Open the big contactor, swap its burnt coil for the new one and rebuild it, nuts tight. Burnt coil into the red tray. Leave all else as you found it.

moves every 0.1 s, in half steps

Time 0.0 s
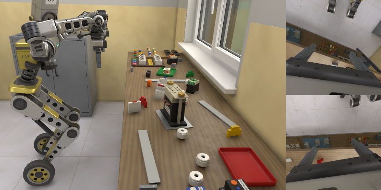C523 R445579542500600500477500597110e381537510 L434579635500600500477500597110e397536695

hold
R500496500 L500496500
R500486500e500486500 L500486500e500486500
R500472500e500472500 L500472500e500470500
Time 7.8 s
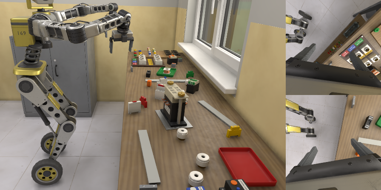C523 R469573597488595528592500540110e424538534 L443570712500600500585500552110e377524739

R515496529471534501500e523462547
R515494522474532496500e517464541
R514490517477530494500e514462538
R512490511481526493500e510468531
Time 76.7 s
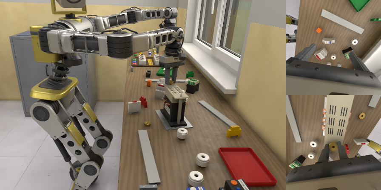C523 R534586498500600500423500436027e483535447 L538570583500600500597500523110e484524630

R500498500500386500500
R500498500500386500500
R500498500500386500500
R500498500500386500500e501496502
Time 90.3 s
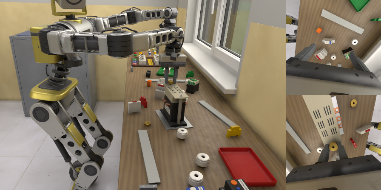C523 R534586498500600500403500475027e483535447 L538570583500600500597500523110e484525630

R500500500500392500500
R500500500500392500500e500498500
R500500500500392500500
R500500500500392500500
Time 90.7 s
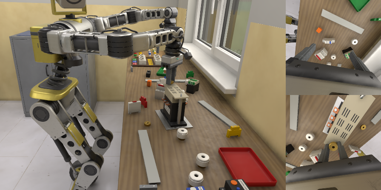C523 R534586498500600500449500414027e483535448 L538570583500600500597500523110e484525630

R500500500500394500500
R500500500500394500500e501494502
R500498500500400500500
R500498500500436500500
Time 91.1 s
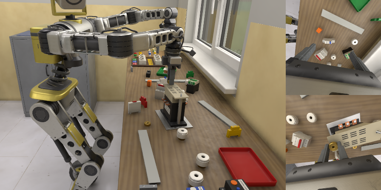C523 R534586498500600500523500403027e483535448 L538570584500600500597500523110e484525630

hold
R500500500500496500500
hold
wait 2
R500496500
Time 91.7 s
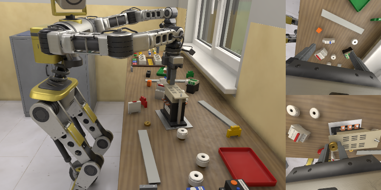C523 R534586498500600500533500406027e483535448 L538570583500600500597500523110e484525629

R500490500
R500486500
R500488500
R500494500
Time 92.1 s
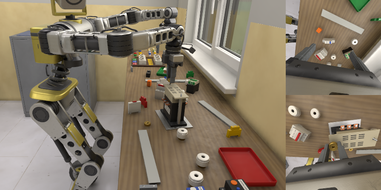C523 R534584498500600500533500406027e483534448 L538570583500600500597500523110e484525629

hold
hold
R487476492500508500500
R471460482500518500500
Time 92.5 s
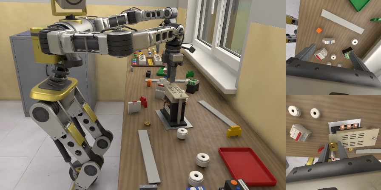C523 R533582498500600500531500405027e483533447 L538570583500600500597500523110e484525629

R448482466502522499500
R429524453500522500500
R421554447500522500500
R424566450501520502500e451528429
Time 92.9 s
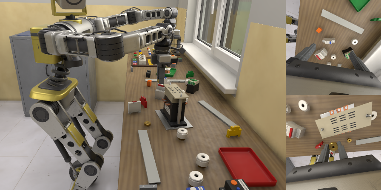C523 R520584489501600500515500401027e475535433 L538570583500600500597500523110e484525629

R432578456501520502500e454526441
R442586462500522500500
R453596469500522500500
R466600477500520500500
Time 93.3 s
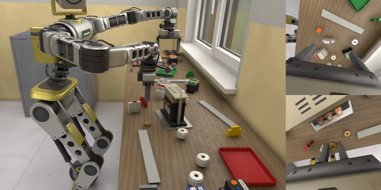C523 R508602480501600500500500400027e465542422 L538570583500600500597500523110e484525630

R479598488500520500500
R492586494500522500500
R497562499500522500500
R500538500500520500515
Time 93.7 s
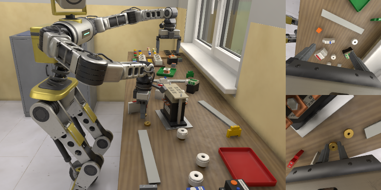C523 R505621479500600500484500401027e463550421 L538570583500600500597500523110e484525630

R500518500500512500500
hold
hold
hold
hold
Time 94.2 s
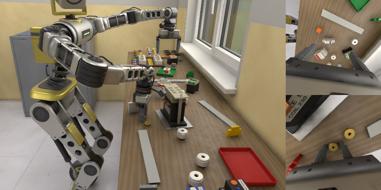C523 R505623479500600500479500402042e463552422 L538570583500600500597500523110e484525630

R502470499500516500500
R502440499500532500500
R500418500500538500500
R500412500500538500509e501460496
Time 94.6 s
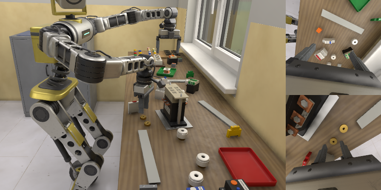C523 R505610479501600500458501409042e463548420 L538570583500600500597500523110e484525630

R504408501498538501500e503456497
R509408501498538501509e507460502
R522412504501538502500e513464508
R537418503501538502510
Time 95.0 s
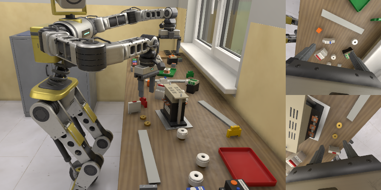C523 R508591479500600500434500425070e464539421 L538570583500600500597500523110e484525630

R556432506500538500500
R571444505500538500510
R581460506500538500500
R586472507500538500500
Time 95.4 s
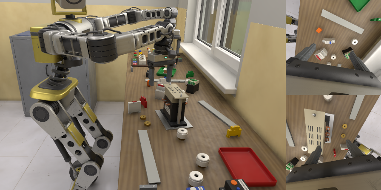C523 R523580480500600500416500446080e471534429 L538570583500600500597500523110e484525630

R582486508500538500500
R571498507499538498500
R554514504499538498500
R534528502499534498500e516504524
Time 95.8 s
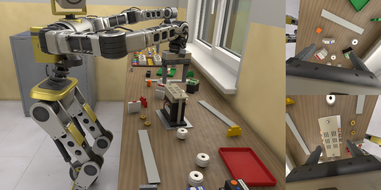C523 R537580482500600500404500472080e479533439 L538570583500600500597500523110e484525630

R517524501499522498500
hold
hold
hold
hold
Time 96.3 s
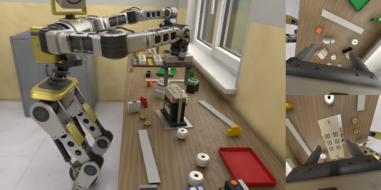C523 R538582482500600500403500478080e479534440 L538570583500600500597500523110e484525630

hold
hold
R500526500
R499552498
R499562498
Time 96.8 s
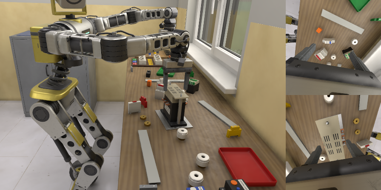C523 R538589481500600500403500478080e479536440 L538570583500600500597500523110e484525630

R500552500
R500532500
hold
hold
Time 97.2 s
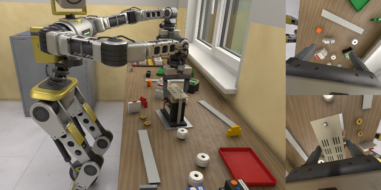C523 R538595481500600500403500478080e479540440 L538570583500600500597500523110e484525630

R500500500501500502460
R500500500501500502460
R501500502500500500460
R501500502500500500490
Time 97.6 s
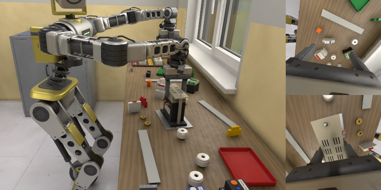C523 R538595482500600500403500478060e479540440 L538570583500600500597500523110e484525630

R500500500500500500490
R500500500500500500490
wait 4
R500472500
R500440500
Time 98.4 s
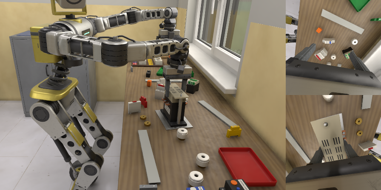C523 R538593481500600500403500478060e479539440 L538570583500600500597500523110e484525630

R497412505e501454504
R492402513
R478414538
R463440564
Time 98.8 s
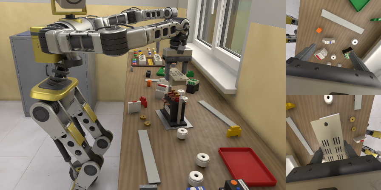C523 R536575485500600500402500478060e480530441 L538570583500600500597500523110e484525630

R452478580
R447510586
R448532588e515510529
R450538587e513508529
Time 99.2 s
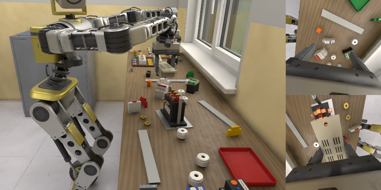C523 R525575503500600500403500478060e482530446 L538570583500600500597500523110e484525630

R448542588
R448542588
R450540587
R449540585
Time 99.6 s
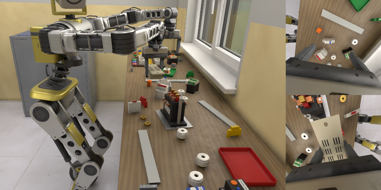C523 R514584521500600500403500478060e486534455 L538570583500600500597500523110e484525630

R447542586
R448546583
R453556578
R459566569
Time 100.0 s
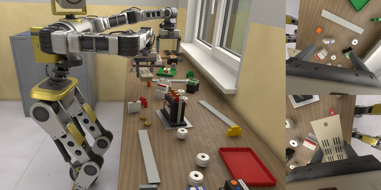C523 R504594539500600500403500478060e488539468 L538570583500600500597500523110e484525630

R467580556e502538552
R476590539e498544540
R486590521e495546525
R494580508e494542514
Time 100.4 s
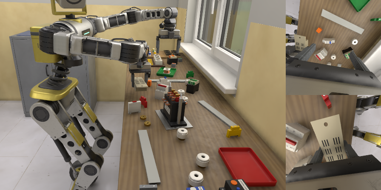C523 R498612548500600500403500478060e488548477 L538570583500600500597500523110e484525630

R499558503e495528506
R500536500500500500520
R500516500
hold
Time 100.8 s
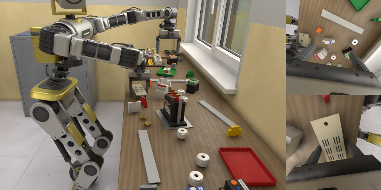C523 R498621548500600500403500478080e487553478 L538570583500600500597500523110e484525630

hold
hold
hold
R502464499
R501426497500502500500
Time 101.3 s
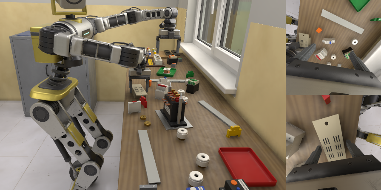C523 R498616548500600500402500478080e487552478 L538570583500600500597500523110e484525630

R501406497500512500500
R504408492500524500503
R511412482500532500500e504448478
R518420469500536500500e502452472
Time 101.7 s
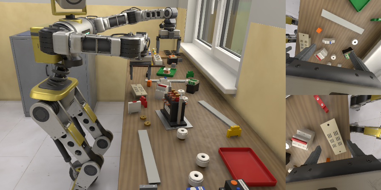C523 R500597545500600500400500496083e489542475 L538570583500600500597500523110e484525630

R526430456500540500500
R533442444500540500503
R540458435500540500500
R543468430500540500500
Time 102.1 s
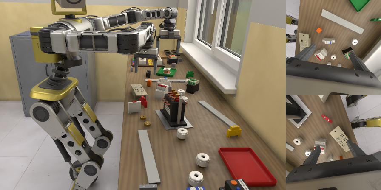C523 R507586533500600500403500525086e488535465 L538570583500600500597500523110e484525630

R544476426500538500500
R545482423498538501503
R546484425498540501500
R546482425500540500500
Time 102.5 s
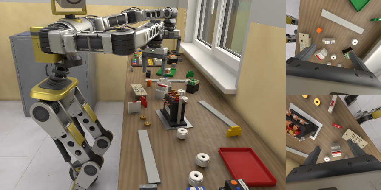C523 R517582517500600500415500552089e485534454 L538570583500600500597500523110e484525630

R546482425500538500500e482486455
R545482423500538500500
R546484425500540500500
R546484425500540500503
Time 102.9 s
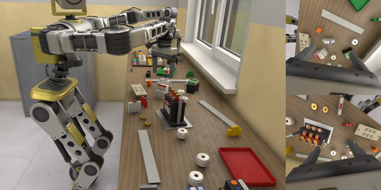C523 R526578501500600500433500574091e482532446 L538570583500600500597500523110e484525630

R546486425500540500500
R544490426498538501500
R541504431498538501500
R536518441499540498500
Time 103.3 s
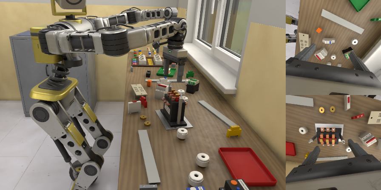C523 R536577486499600500457500590092e480531442 L538570583500600500597500523110e484525630

R525532459499540498500
R514534477500536500500e498510494
R504524492500522500500
hold
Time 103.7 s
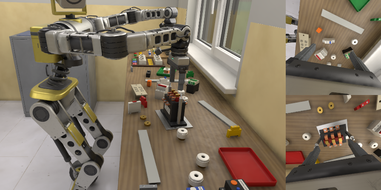C523 R538583481500600500477500597092e479534440 L538570583500600500597500523110e484525630

hold
R500498500500500500500
hold
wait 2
R503528501
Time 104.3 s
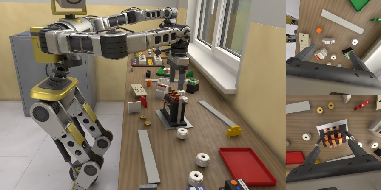C523 R538583481500600500478500597092e479534440 L538570583500600500597500523110e484525630

R502554499
R500562500
R500552500
R500532500
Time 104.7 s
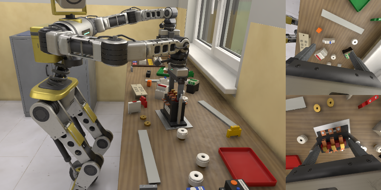C523 R538595481500600500477500597092e479539440 L538570583500600500597500523110e484525630

hold
hold
R500498500500500500460
R500500500500500500460
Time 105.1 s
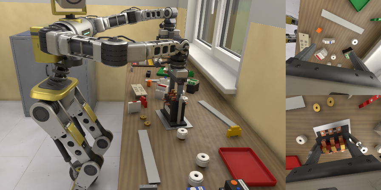C523 R538595481500600500477500597079e479540440 L538570583500600500597500523110e484525630

R500500500500500500460
R500500500500500500490
R500500500500500500490
R500500500500500500490
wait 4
R500474500 L505500484500486500482
R500448500 L511500467500474500464
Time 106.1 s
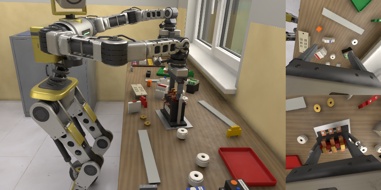C523 R538592481500600500477500597080e479540440 L539570581500600500596500529083e484525629

R500422500e501456502 L515498453500468500500
R500410500 L517498447500468500482
R500402500 L518504444500468500500
R500406500 L517514447500468500494
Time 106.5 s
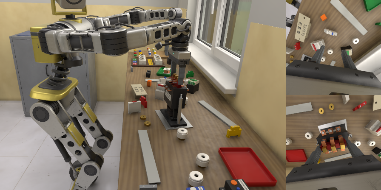C523 R538575481500600500478500597080e479531441 L543571570499600500586500551050e489524620

R500406500 L514528458499468498500
R497410499 L510536472499468498500
R497420499 L504534486500468500500e505508490
R497436499 L502528493500470500500e503502495
